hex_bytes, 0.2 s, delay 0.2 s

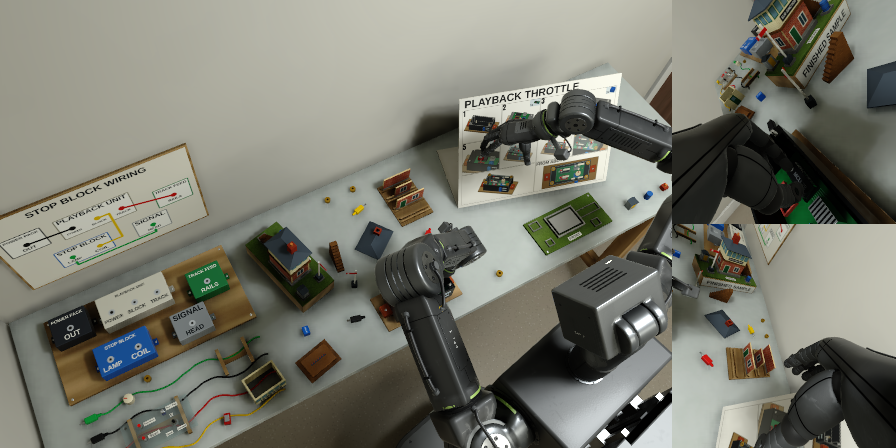R 404 1145 816, 0 100 0, -96 0 27, 81, tips 13 -10 103, 18 89 104, 3 90 105, -11 90 102, -24 88 86. L 200 1346 583, 0 100 0, 95 0 30, 6, tips 13 -26 104, 13 -52 105, 5 -37 62, -9 -34 56, -18 -33 50. Base. Camera 2256, 2 87 49, 100 -2 0

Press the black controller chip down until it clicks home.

8008008008008008000008008008008008008008008008008008008008008008007F483F80F80A816983E7B8008008008008008008017FE80E800800800800800800800800800
